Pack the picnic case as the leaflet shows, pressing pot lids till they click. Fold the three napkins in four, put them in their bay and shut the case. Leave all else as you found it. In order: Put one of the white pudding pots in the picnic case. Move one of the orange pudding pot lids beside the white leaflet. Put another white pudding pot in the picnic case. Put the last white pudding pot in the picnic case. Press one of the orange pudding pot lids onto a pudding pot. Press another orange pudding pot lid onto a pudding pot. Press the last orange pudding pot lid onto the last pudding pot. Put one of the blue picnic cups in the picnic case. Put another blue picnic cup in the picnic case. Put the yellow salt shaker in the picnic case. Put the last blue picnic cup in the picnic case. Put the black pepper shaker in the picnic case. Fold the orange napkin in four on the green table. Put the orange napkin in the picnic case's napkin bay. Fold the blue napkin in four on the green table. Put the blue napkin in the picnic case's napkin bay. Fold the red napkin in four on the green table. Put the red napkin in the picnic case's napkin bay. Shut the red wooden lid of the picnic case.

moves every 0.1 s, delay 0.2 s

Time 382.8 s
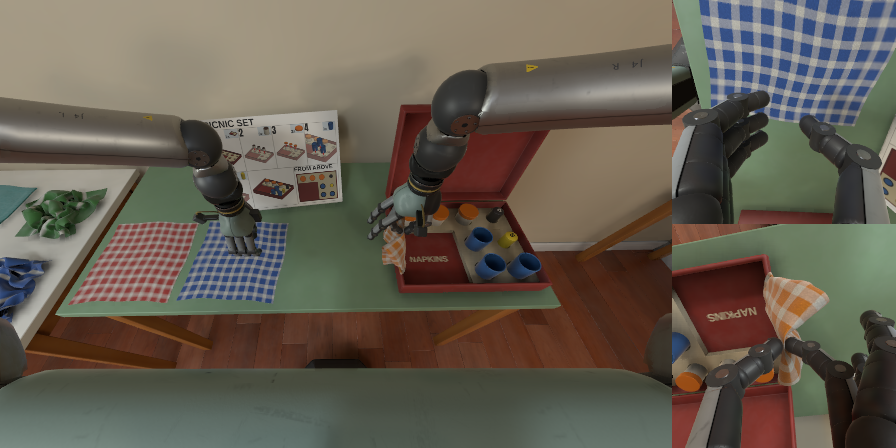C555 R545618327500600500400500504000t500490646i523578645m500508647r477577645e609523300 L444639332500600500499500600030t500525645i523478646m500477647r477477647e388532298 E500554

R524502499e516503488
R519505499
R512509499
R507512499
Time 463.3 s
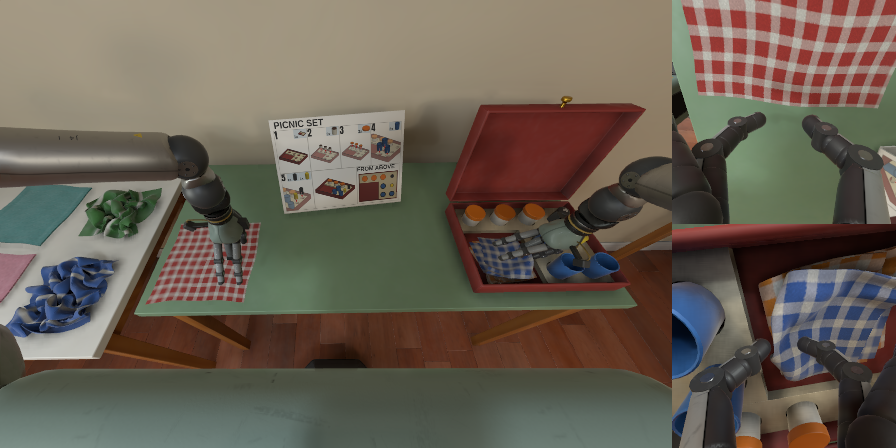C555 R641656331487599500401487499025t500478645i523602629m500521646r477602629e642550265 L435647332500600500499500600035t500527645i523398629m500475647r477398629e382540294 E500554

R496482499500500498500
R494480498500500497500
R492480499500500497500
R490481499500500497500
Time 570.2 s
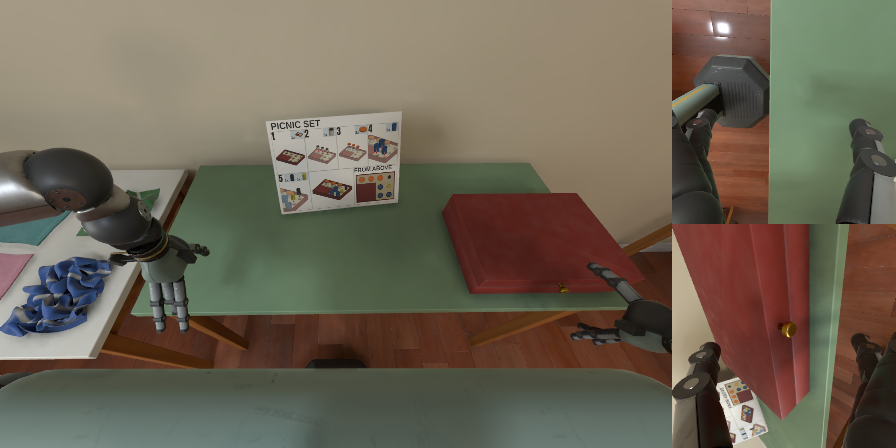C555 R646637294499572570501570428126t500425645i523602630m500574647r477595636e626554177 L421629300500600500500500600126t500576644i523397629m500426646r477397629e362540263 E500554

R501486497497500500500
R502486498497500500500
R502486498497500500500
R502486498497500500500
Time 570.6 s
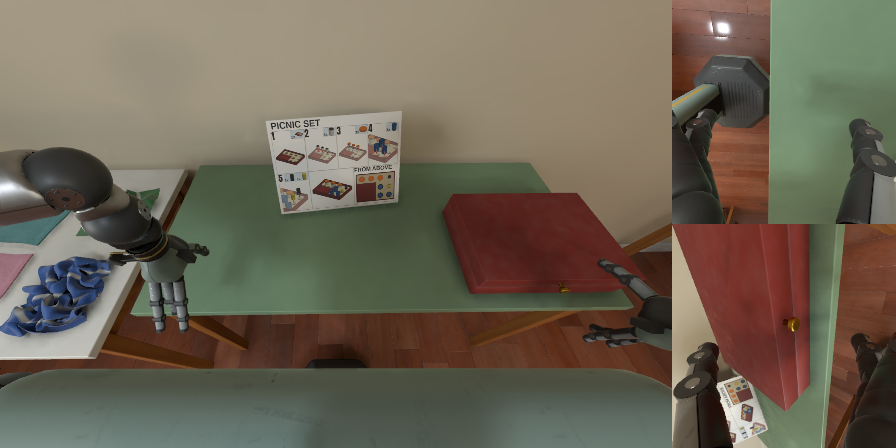C555 R647631293500575566501566425126t500424645i523602630m500574647r477595636e626549177 L421629301500600500500500600126t500576644i523397629m500426646r477397629e362540263 E500554

R502485499497500500500
R502485499496500500500
R502486499496500500500
R501486499496500500500e503495503
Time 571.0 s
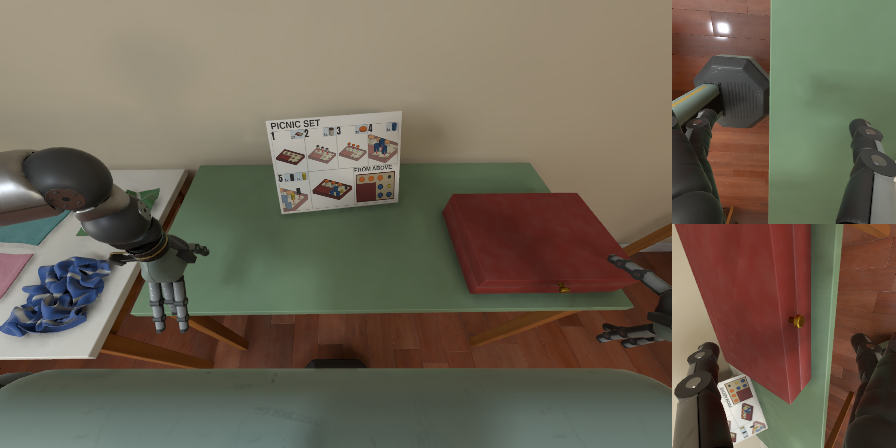C555 R648625292500578562500562422126t500424645i523602630m500574647r477595636e627545179 L421629301500600500500500600126t500576644i523397629m500426646r477397629e362540263 E500554

R501486499497500500500
R502486499497500500500
R502486498496500500500
R501487498496500500500
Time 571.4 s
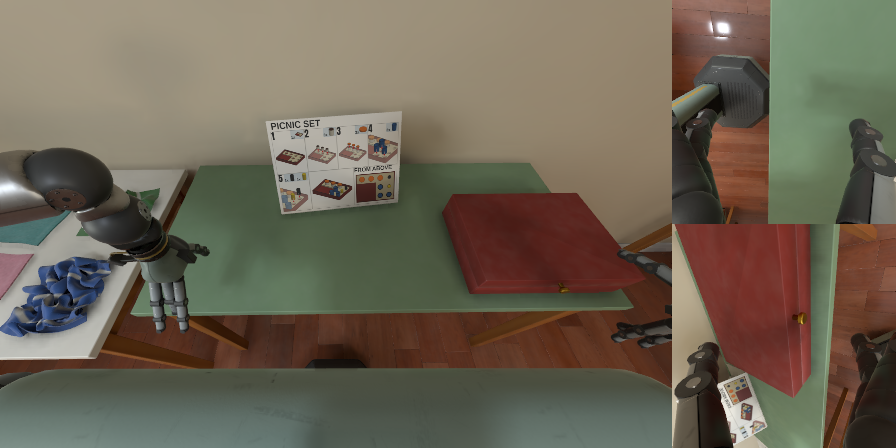C555 R649620292500582558500558418126t500424645i523602630m500574647r477595636e628542180 L421629301500600500500500600126t500576644i523397629m500426646r477397629e362540263 E500554

R501488499497500500500
hold
R500498499
hold
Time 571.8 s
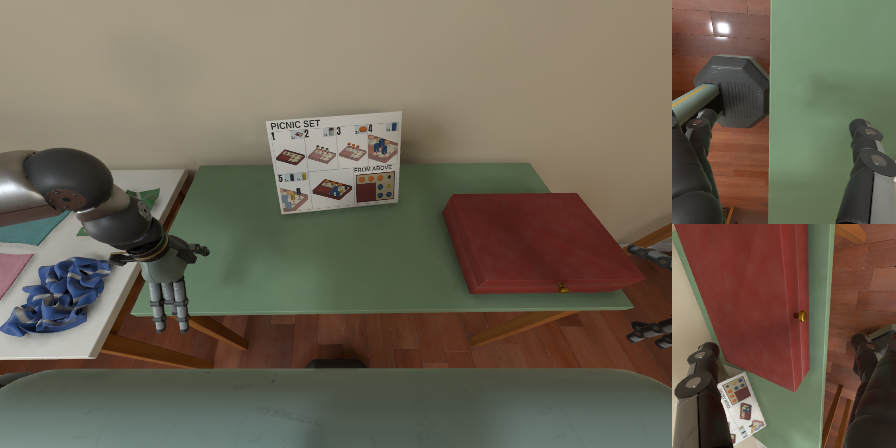C555 R650615291500585553501553415126t500424645i523602630m500574647r477595636e630539182 L421629300500600500500500600126t500576644i523397629m500426646r477397629e362540263 E500554

hold
hold
hold
hold
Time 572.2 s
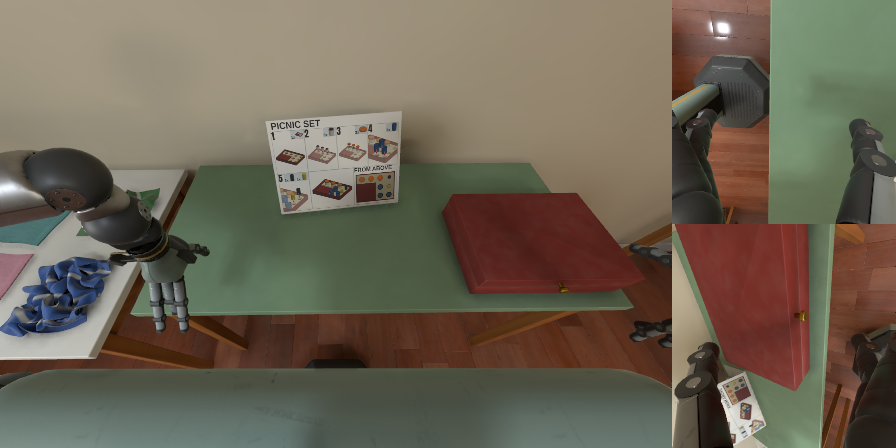C555 R650615291500585553500553415126t500424645i523602630m500574647r477595636e630539182 L421629301500600500500500600126t500576644i523397629m500426646r477397629e362540263 E500554

hold
hold
hold
hold
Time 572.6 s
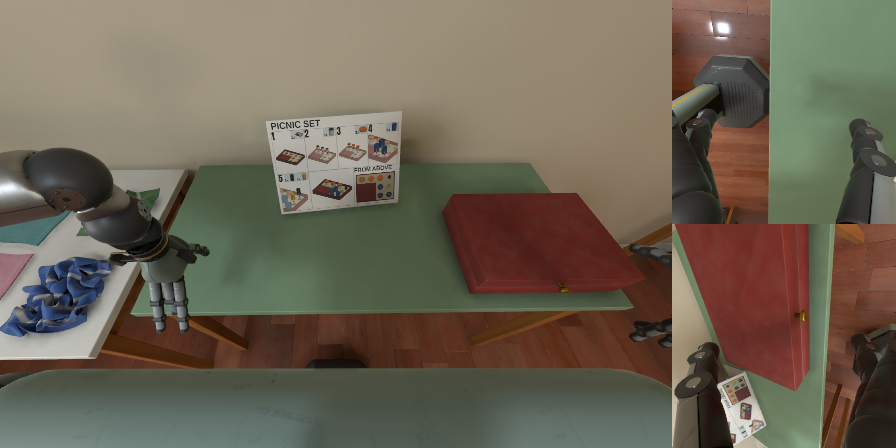C555 R650615291500585553501553415126t500424645i523602630m500574647r477595636e630540182 L421629300500600500500500600126t500576644i523397629m500426646r477397629e362540263 E500554

done
